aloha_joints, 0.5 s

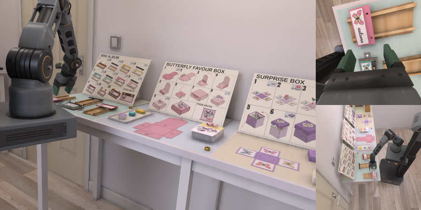R joints -48 33 111 46 31 81, 319 397 69, -14 41 -90, 95 32 0, 73. Torso joints 534. Camera -195 -920 356, 66 71 -23, 74 -66 9
[-0.845, 0.580, 1.933, 0.804, 0.544, 1.410, 0.78, 0.534]

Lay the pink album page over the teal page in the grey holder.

[-1.003, 0.683, 1.760, 0.723, 0.528, 1.626, 0.78, 0.534]
